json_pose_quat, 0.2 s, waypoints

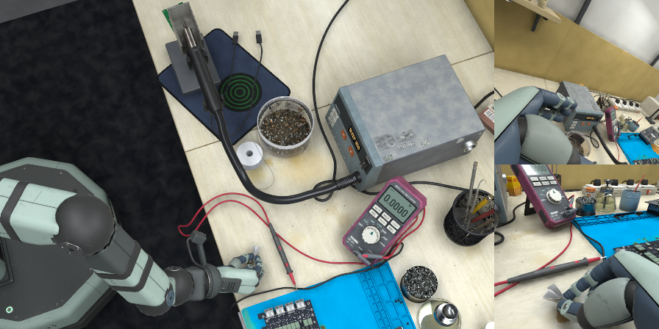R 561 -413 13, 50 51 -70, 71 -70 0, 0, tips 13 32 104, 14 44 105, 6 36 59, -8 34 53. L 543 104 382, -7 -97 -23, -99 4 14, 81, tips 13 10 103, 18 -89 104, 3 -89 105, -11 -90 102. Camera 461 -758 1355, 11 37 -92, 94 -33 -3
{"right": {"position": [0.561, -0.413, 0.013], "rotation": [0.149, -0.851, -0.357, -0.355], "gripper": 0.000, "thumb": [0.013, 0.032, 0.104], "index": [0.014, 0.044, 0.105], "middle": [0.006, 0.036, 0.059], "ring": [-0.008, 0.034, 0.053]}, "left": {"position": [0.543, 0.104, 0.382], "rotation": [0.484, 0.572, -0.536, 0.389], "gripper": 0.081, "thumb": [0.013, 0.010, 0.103], "index": [0.018, -0.089, 0.104], "middle": [0.003, -0.089, 0.105], "ring": [-0.011, -0.090, 0.102]}}

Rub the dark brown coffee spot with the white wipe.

{"right": {"position": [0.559, -0.408, 0.012], "thumb": [0.013, 0.033, 0.103], "index": [0.015, 0.043, 0.105], "middle": [0.006, 0.036, 0.060]}, "left": {"position": [0.543, 0.105, 0.382]}}
